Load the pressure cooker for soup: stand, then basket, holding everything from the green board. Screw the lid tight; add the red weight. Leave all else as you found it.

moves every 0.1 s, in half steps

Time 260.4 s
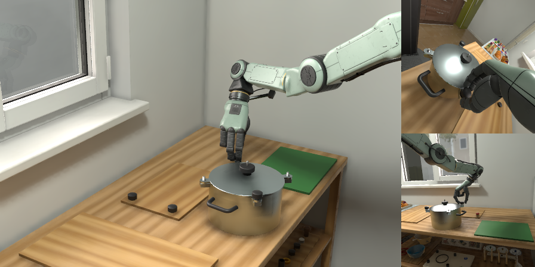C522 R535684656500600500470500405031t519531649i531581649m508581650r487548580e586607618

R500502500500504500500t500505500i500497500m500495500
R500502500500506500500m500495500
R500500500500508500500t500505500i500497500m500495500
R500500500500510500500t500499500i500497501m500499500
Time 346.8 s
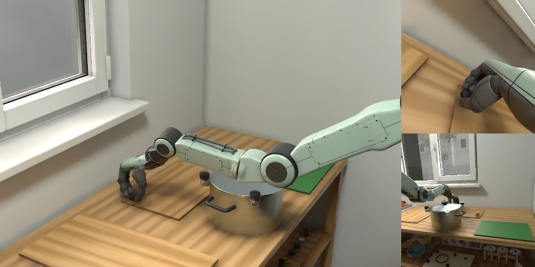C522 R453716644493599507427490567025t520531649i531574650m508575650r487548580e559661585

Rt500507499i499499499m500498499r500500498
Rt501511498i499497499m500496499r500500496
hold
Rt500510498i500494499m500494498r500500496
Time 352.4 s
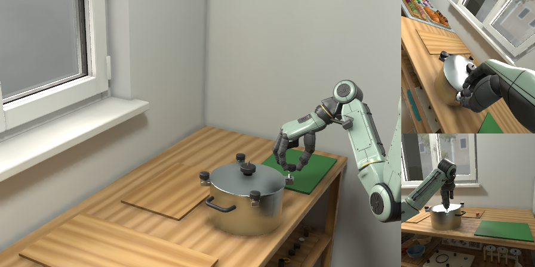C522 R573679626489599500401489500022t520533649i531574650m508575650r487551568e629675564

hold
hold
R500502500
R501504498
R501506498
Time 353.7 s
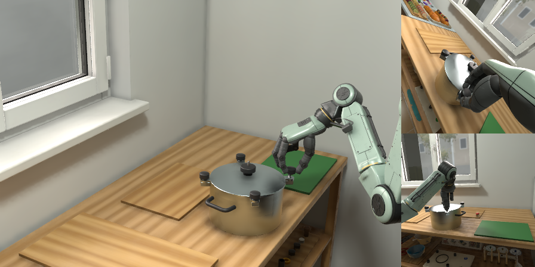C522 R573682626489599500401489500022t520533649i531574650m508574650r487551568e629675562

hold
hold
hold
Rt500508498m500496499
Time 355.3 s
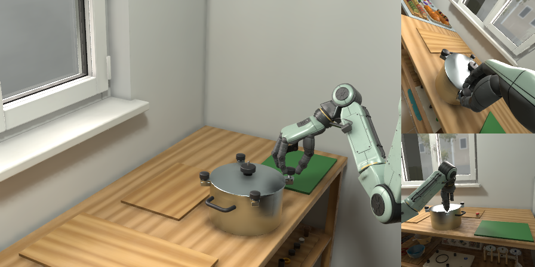C522 R573682627490599500401490500022t520534649i531575650m508575650r487551568e629675563

R499500502
R498500499
R501500498
hold
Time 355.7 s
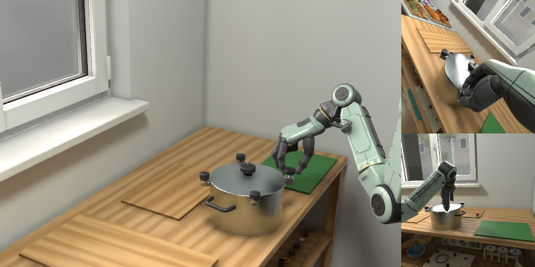C522 R573682626490599500401490500022t520534649i531575650m508575650r487551568e629675563

R503502499
hold
hold
hold
hold
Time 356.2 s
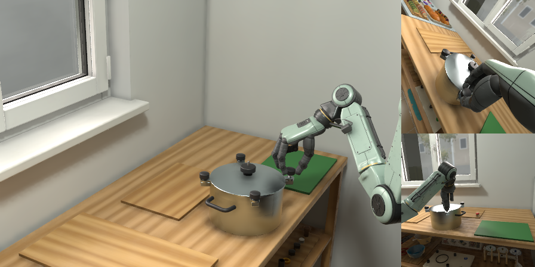C522 R573683626490599500401490500022t520534649i531575650m508575650r487551568e629675562

R502504501
R502508501
R502508501
R502506501
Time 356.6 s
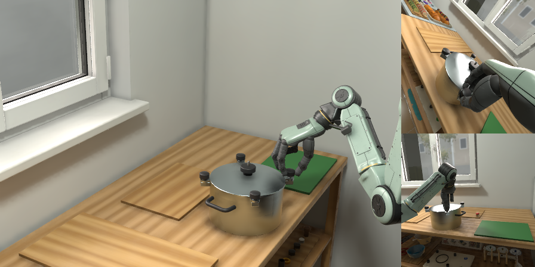C522 R573684627490599500401490500022t520535648i531575651m508575650r487551568e629675562

hold
hold
R504502497500512500500
R504502497500526500500
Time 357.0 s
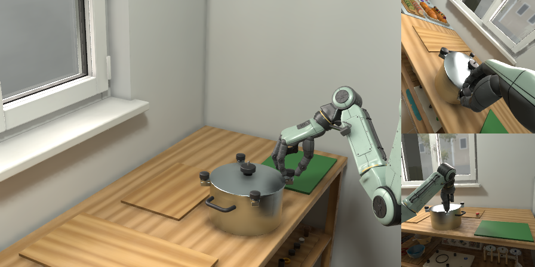C522 R573684627490599501401490506022t519535648i531575651m508576650r487551568e630675561

R502502496500548500500
R502502496500568500500
R502502496500574500500
R502502496500572500500
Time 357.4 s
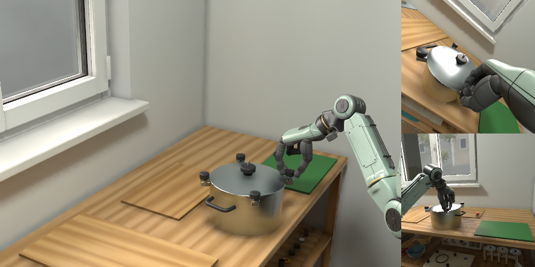C522 R573684626491600504415490552022t519535648i531575651m508576650r487551568e634676547

R502502496502568501500
R501502498502564501500
R501502498498564504500
R503502499496564507500
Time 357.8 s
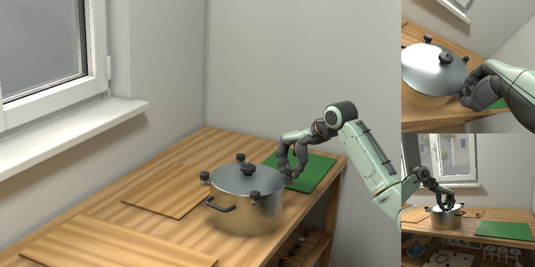C522 R573684626492599507450490586022t519535648i531575651m508576650r487551568e639675540

R503502499495564511500
R504502497496564512500
R502502496499562511500t502508498i499492497
R502502496500564509500
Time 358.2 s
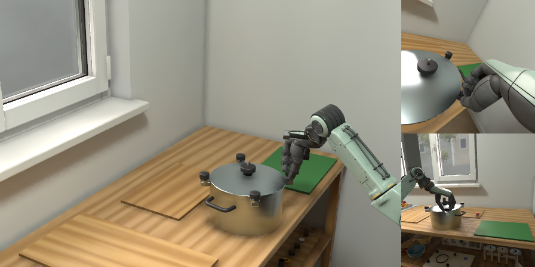C522 R573684626488599510497490599021t520535648i531576650m508575650r487551568e641675541

R502500496500568509500
R499500497502570510500
R499500497503572508500
R497500496503564504500
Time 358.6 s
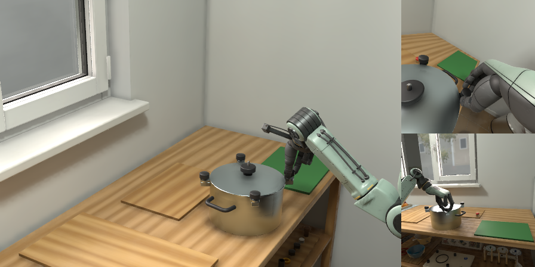C522 R573684626488598518549490587021t521534648i531575650m508574650r487551568e634676548

R499498497502534501500
R498498499500510500500
hold
hold
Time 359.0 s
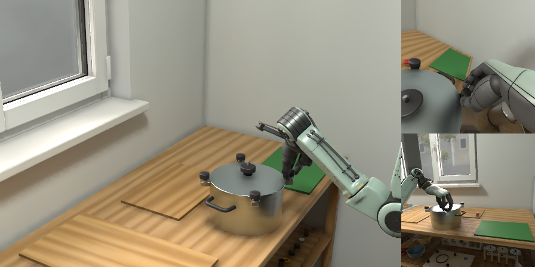C522 R573684626490597520557489581021t520534648i531575650m508574650r487551568e629676551

R498500499500496500500t500505499i499495499m500497499
R499500497500492500500t500501500i500499500m500499500
R499500497500488500500t500499500i500501500m500501500
R500500500498484499500
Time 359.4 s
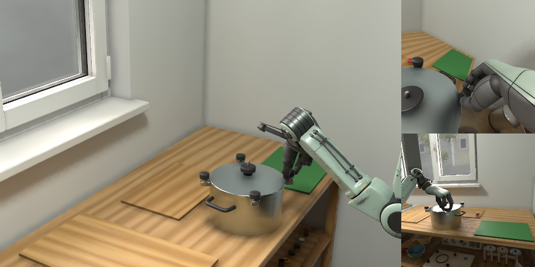C522 R573684626489598519552490585024t520534648i531577651m508576650r487551568e631676550

R500500500497466496500t500499500i500500499m500501500
R500500500498446495500t500498500i500500499m500501500
R502500501499434493500t500496500i500503500m500504500
R501498503499430493500t500498500
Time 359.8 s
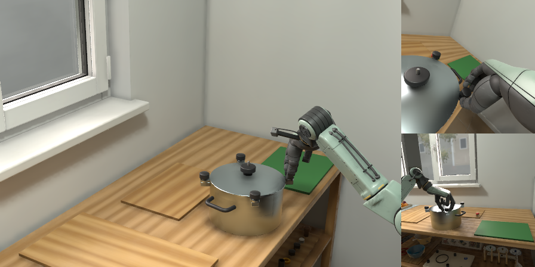C522 R573684626488599511512490599029t520531648i532580650m508578650r487551568e638676545

R499498502500432491500i499502500m500503500
R499500502503434490500i500502500m500502500r500499502
R499500502504436488500i500501500r500499506
R500500500505440489500t499500500r500499506
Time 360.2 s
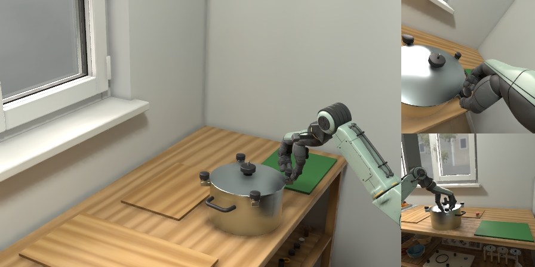C522 R573684626492599507462490592032t520531648i531581650m508581650r487550572e641675540

R500500500507440490500r500499507
R500500500507438490500r500499506
R500500500507436490500r500499505
R500500500509434491500
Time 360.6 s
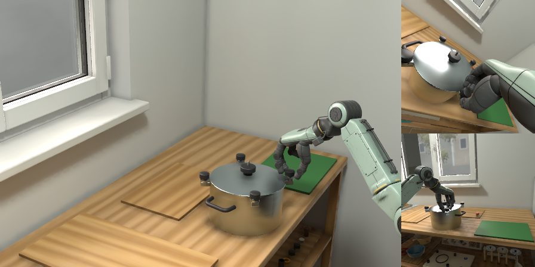C522 R573684626495599510423490563032t519531648i531582650m508581650r487549579e638676541

R500500500511432492500
R502500501512432495500
R503502499511430496500
R503500499508430497500
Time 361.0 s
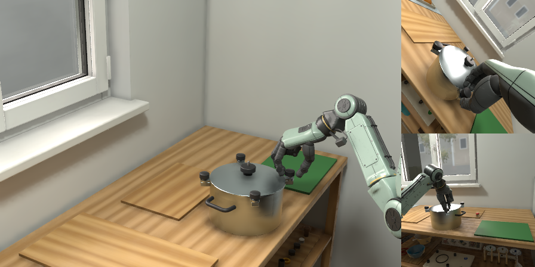C522 R573684626492598516402489514032t519531648i531581650m508581650r487549579e634676547

R502500501508430497500
R504500502507430499500
R504500502504438500500
R502500501500464500500
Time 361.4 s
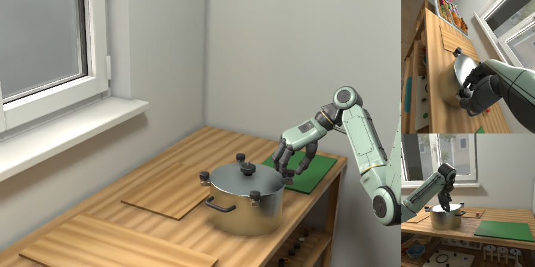C522 R573684627484597516406490467032t519531648i531581650m508581650r487549579e630675561

hold
hold
R500502500500504500500i499498500m500499500
R500502500500508500500t500504500i500495500m500496500
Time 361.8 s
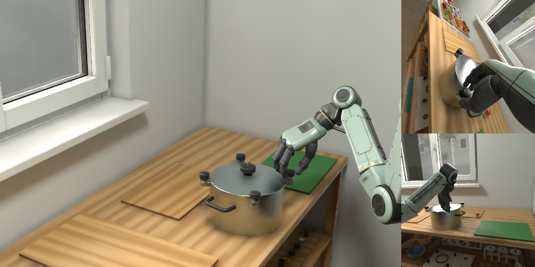C522 R573684626484597515406489467031t519531648i531580650m508581650r487549579e629675562

R500502500498508499500i500494500m500495500
R498500499498510499500t500504500i500494500m500495500
R498500499498520499500t500504500i500499499m500500499
R500500500498530499500t500501500i499498499m500499499
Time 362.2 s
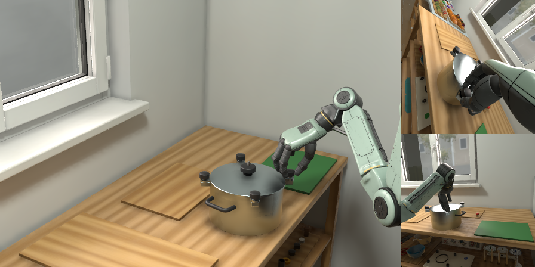C522 R573684626486598516403490479024t519534649i531576650m508578650r487549579e630675560

R500500500496550498500t501505499i499497499m500497499r500500499
R498500499494568499500t502508498i499494499m499494499r500500496
R498500499490574502500t502509497i499493498m499493498
R498500499489574504500t502508498r500500496
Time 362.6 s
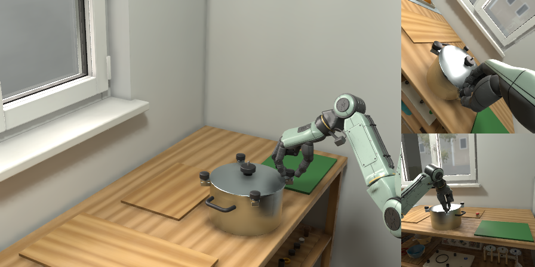C522 R573684626494599514405490529022t519535648i531576650m508577650r487549576e633676548

R500500500488572505500m500495498r500500497
R500500500489570508500r500500497
R500500500491566509500i499494499r500500497
R500500500493564510500r500501497
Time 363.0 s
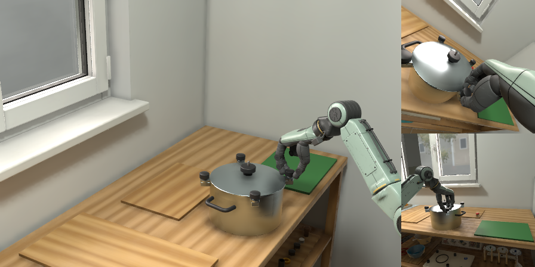C522 R573684626494599508433490573022t519535648i531576650m508577649r487549572e638676541

R503500499493562510500
R503500499495562511500t502509498r500501497
R501500498495562511500
R501500498496564512500
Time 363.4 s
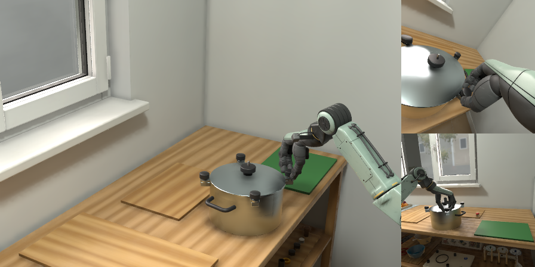C522 R573684626490599508475490596022t519535648i531576651m508576649r487550569e641675540

R501500498499564511500t501508498m500496499r500502499
R499498497500564509500
R499498497502568510500
R499500497502572510500
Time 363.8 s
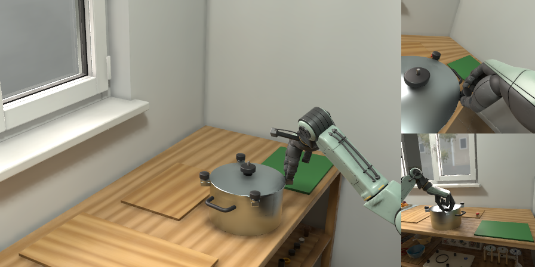C522 R573685626487598515526489596022t519535648i531576651m508576649r487552568e639676545

R499498497503574508500
R499498497503558504500
R498498499502528501500
hold
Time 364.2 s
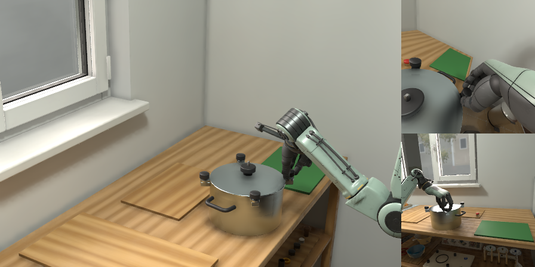C522 R573685626490597520557489581022t519535648i531576651m508576649r487552568e629676551

hold
hold
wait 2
R501496498
hold
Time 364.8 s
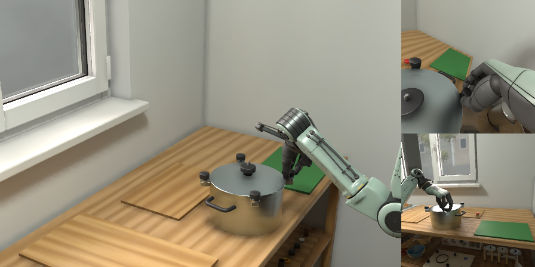C522 R573684626490598520557489581022t519535648i531576651m508576649r487552568e629676551

hold
R500496500500496500500t501506498i499495498m500498499
R498496499500494500500t500502500i500498500m500499500
R498496499500490500500t500499500i500501500m500501500
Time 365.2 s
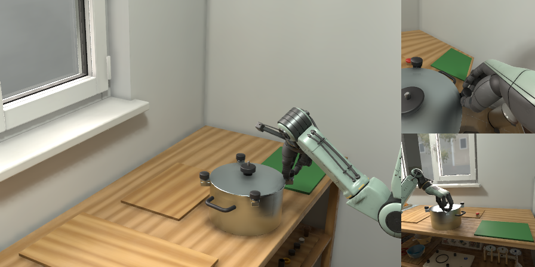C522 R573684626490598519554489583023t519535648i531577651m508577650r487552568e630676551

R500498500500484500500
R500498500499466497500t500499500i500501500m500501500
R502498501498446495500t500499500i500501500
R502500501497434492500t500497500i500503500m500503500
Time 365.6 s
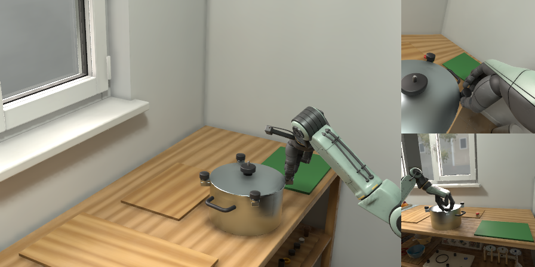C522 R573684626488598514525490596026t519533648i531579651m508578650r487552568e636676547

R501500503497432492500m500503500
R499500502500434491500t500499500m500503500
R499500502503434490500i500502500r500499503
R500500500503436490500t501500500i500502499r500497507
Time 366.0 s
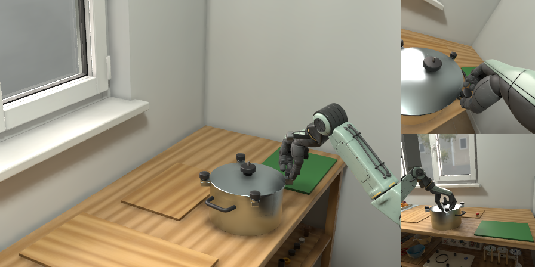C522 R573684626490599508474490596031t519532648i531582651m508581650r487551570e641675541

R500500500504440488500i500501499r500497508
R500502500505440489500r500498507
R500502500507438490500i500499500r500499505
R500500500509436491500r500500503
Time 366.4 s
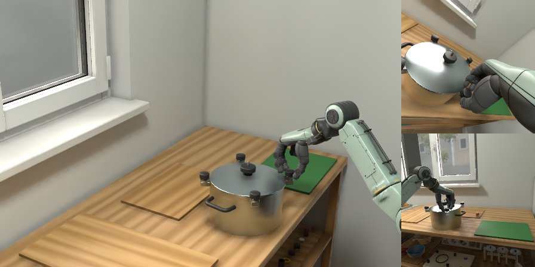C522 R573684626495599509432490573031t520532648i531582650m508581650r487548578e639675540

R500500500509434491500
R503500499511434492500r500500501
R503500499512432495500
R503502499511430496500
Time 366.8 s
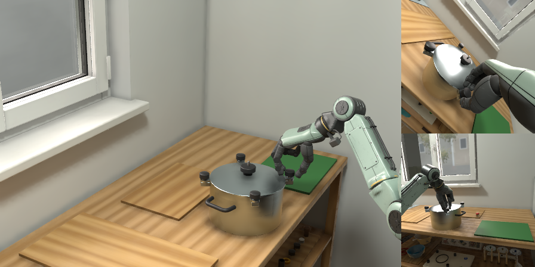C522 R573684626493599515405489528031t520532648i531581650m508581650r487548580e635676545

R502500501511430496500
R502500501508428497500
R502502501505428498500
R504502502504438500500
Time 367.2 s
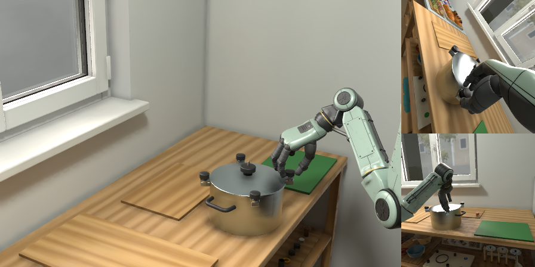C522 R573684626485598517404490475031t520532648i531581650m508581650r487548580e630676558

R502500501502466501500
R500500500498490499500
hold
hold
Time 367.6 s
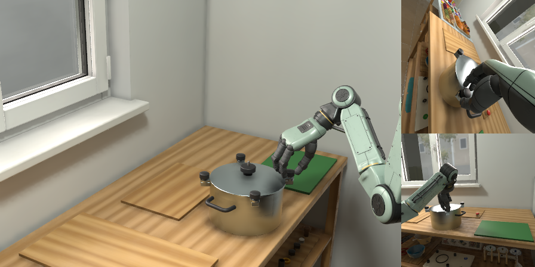C522 R573684626484597515407490465031t520532648i531581650m508581650r487548580e629675563

hold
hold
hold
R500502500
hold
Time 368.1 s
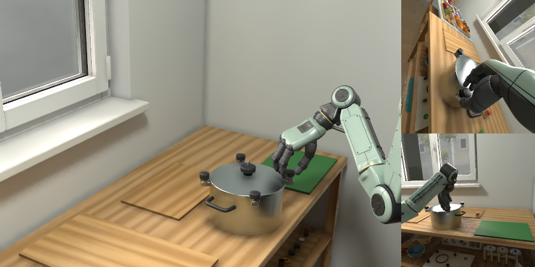C522 R573684626484598515407490466031t520532648i531581650m508581650r487548580e629675563

hold
R500500500500504500500i500499500m500499500
R500498500500506500500t500503501i500495500m500496500
R500498500500508500500i500494500m500495500
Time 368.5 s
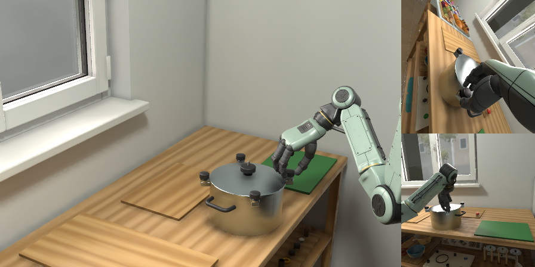C522 R573684626484598515406490468029t520532648i531580650m508580650r487548580e629675562

R498500499500510500500t500504500i500494500m500495500
R498500499498518499500t500505500i499499500m500495500
R501500498497530501500t500501500m500494500
R498500499496550500500t501504499i499497499m500498499
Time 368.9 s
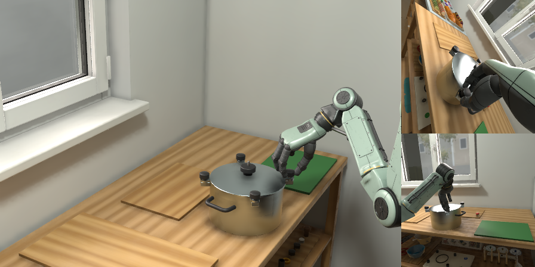C522 R573684626487598516402490482024t519534649i531577650m508576651r487548580e630676558

R498500499492566498500t501508498i500494499m500497498r500501498
R498500499490574502500t502512497i499493498m500496497r500500496
R498500499489576504500t502511497
R500500500490572506500t503512497i499493498m500495498r500500496
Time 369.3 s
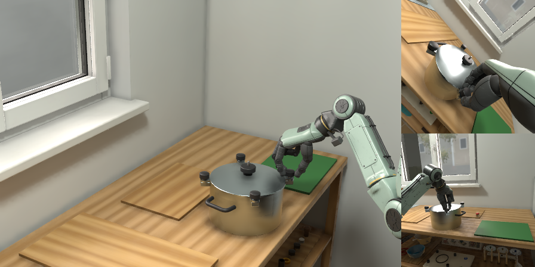C522 R573684626495599513407490536022t518535649i531575650m508576650r487548576e634676546

R500500500490566506500r500500497
R498500499491564509500r500500497
R498500499493564510500r500501497
R501500498493562510500
